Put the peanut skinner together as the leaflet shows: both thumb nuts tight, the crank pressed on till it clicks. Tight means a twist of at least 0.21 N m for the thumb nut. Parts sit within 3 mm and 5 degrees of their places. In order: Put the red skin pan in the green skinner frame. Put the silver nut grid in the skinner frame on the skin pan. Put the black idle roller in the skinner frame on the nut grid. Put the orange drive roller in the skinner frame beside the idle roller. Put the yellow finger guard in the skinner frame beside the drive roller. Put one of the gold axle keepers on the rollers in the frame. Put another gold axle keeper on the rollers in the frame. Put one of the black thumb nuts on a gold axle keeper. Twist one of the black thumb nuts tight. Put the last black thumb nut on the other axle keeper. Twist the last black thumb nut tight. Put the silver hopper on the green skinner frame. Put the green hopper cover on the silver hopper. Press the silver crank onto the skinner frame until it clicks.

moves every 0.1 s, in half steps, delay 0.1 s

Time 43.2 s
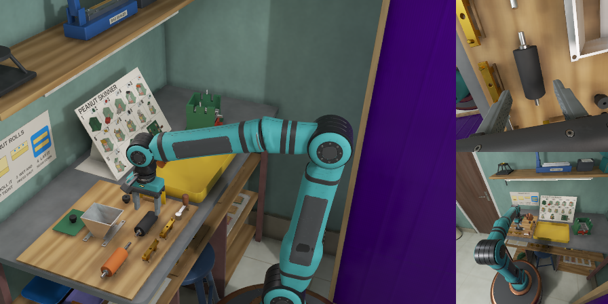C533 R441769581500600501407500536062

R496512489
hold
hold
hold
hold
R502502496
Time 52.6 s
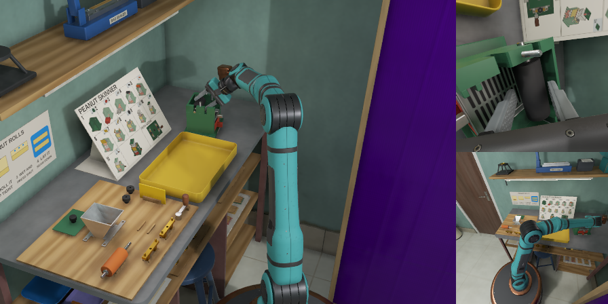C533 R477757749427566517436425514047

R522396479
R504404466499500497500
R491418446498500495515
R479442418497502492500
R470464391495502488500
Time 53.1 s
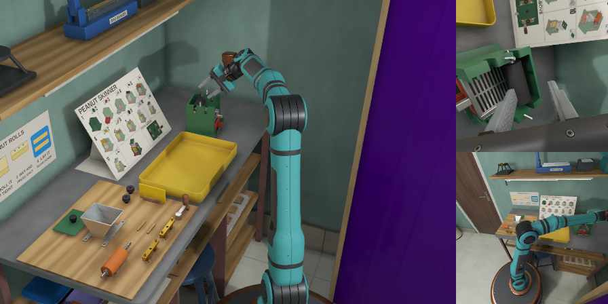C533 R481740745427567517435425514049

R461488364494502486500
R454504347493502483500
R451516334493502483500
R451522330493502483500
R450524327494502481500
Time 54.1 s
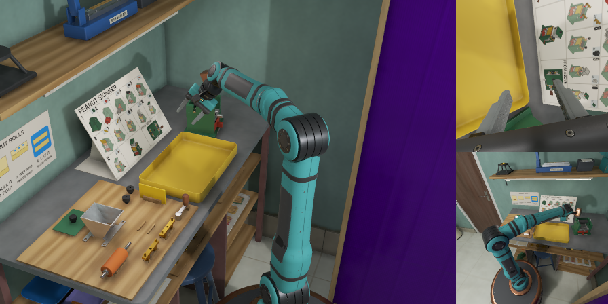C533 R465742688444582513421442522062

R453522326494504481500
R450522327493504483500
R450522327491502482500
R450522327491502482500
R451524325492502480500
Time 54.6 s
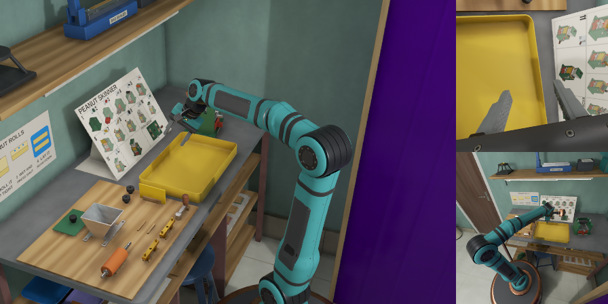C533 R456747655454588511416453526062

R451522325492502480500
R451522325494502481500
R450522327494502481500
R450522327492504480500
R450522327491504482500
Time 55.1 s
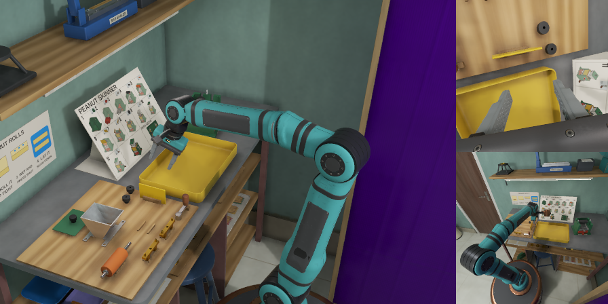C533 R447752623466594509411465529062

R448522326491504482500
R449522325491502482500
R449522325492502480500
R449522325492502480500
R448522324492502480500
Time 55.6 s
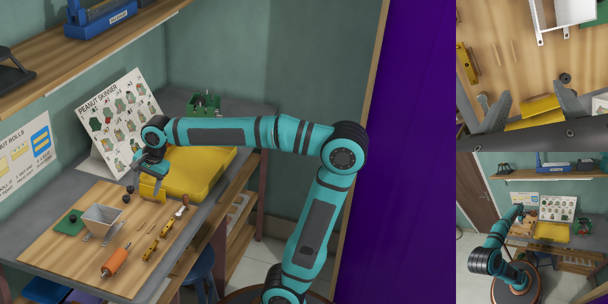C533 R438757587480598506408479533062

R447522325492502480500
R449522325492504480500
R449522329492504480500
R455524341493504483500
R459526359494502486500
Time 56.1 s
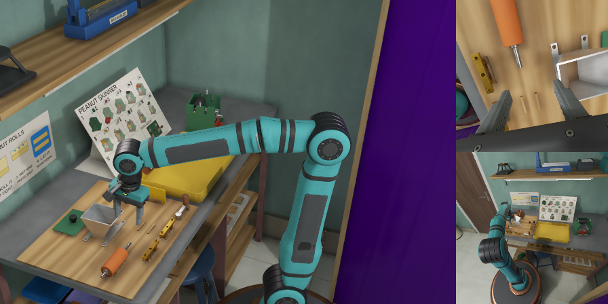C533 R429761558491600503407490536062

R468528385495502488500
R477530412494500490500
R484532443
R490532466
R495528484
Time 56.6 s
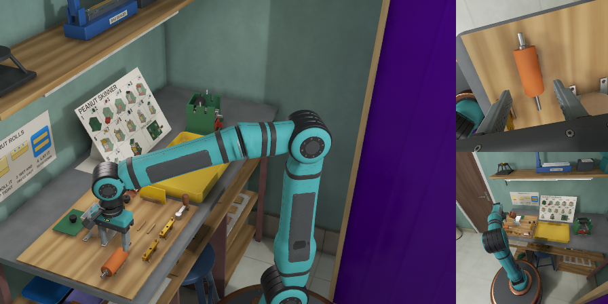C533 R424767537499600501407499537062

R499520493
hold
R501506498
hold
hold
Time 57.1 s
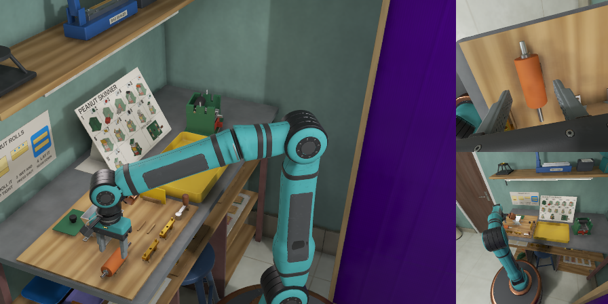C533 R423771535500600500407500537062

hold
hold
R503502499
R503508499
R503520499
R501530498501500498500
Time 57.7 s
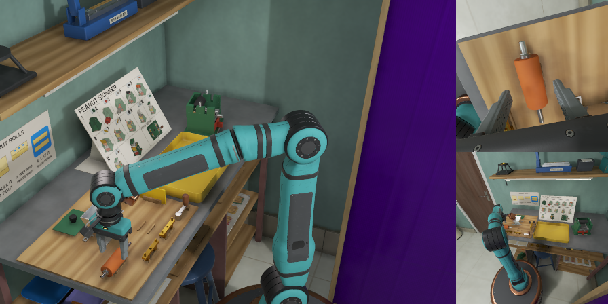C533 R423772535500600500407500537062

R501538498
R501540498
R503536499
R503528499
hold
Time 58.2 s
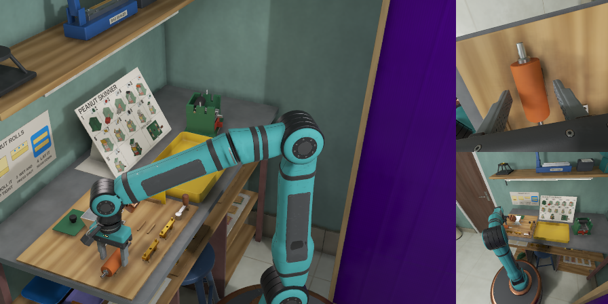C533 R423779535500600500407500537062

hold
hold
hold
R501498498502500501460
R501498498502500501460
R501498498500500500460
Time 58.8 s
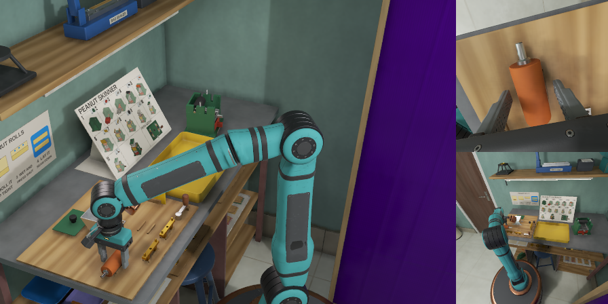C533 R423780535500600500407500537047

R503498499500500500461
R503496499
R503480499
R502458501
R504430509499500502500
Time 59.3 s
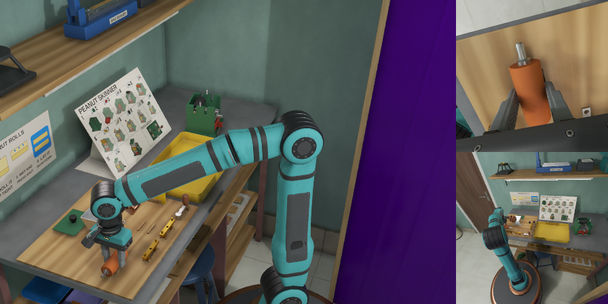C533 R423780535500600500407500537039

R509410522501500503500
R518406545500500504500
R525414571501500507500
R536432603502498510500
R544448632504498513500
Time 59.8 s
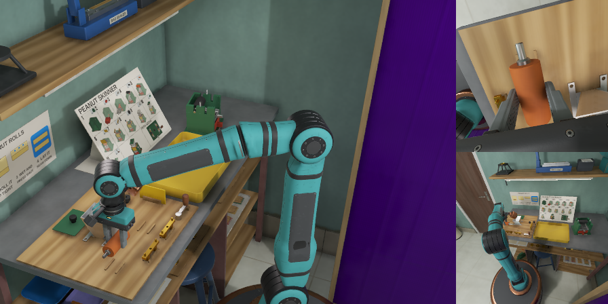C533 R425765542498600500407498537039

R551460653506496514500
R556468665505496516500
R557472672505496516500
R558474675507496517500
R560474675508496515500
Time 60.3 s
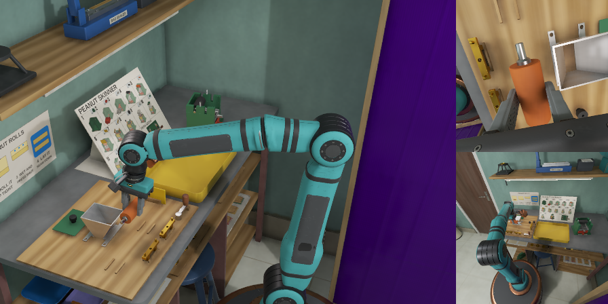C533 R434758571488599501407489534039

R560474675508496515500
R560474675508496515500
R560474675507498517500
R560474675507498517500
R559474677507498517500
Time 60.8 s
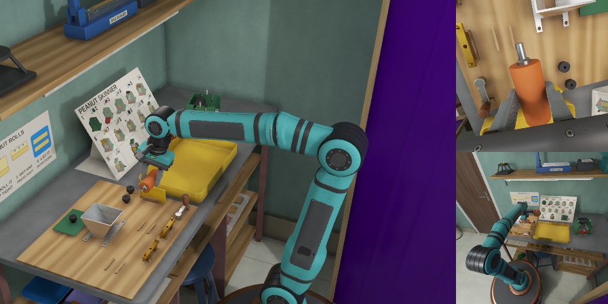C533 R443753605478597503408478531039

R560474678508496515500
R559474677510496516500
R559474677508496515500
R559474677508498515500
R560474678508498515500
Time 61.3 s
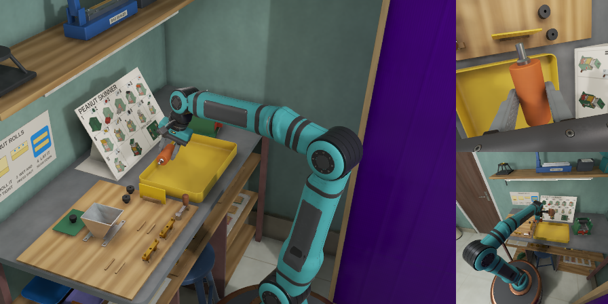C533 R453749638467594505410467528039

R560474678508498515500
R560474678507498517500
R560474678507498517500
R560474678507496517500
R560474678508496515500
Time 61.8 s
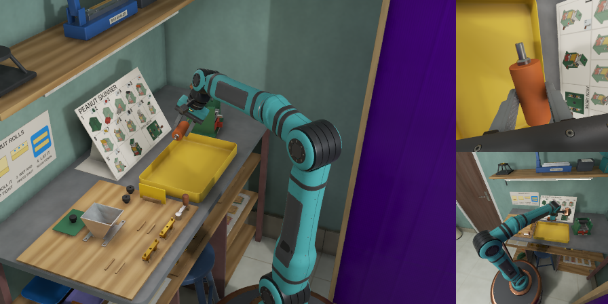C533 R463744672457590508413457525039

R559474677508496515500
R559474677508498515500
R559474677507498517500
R559474677507498517500
R560472678507498517500
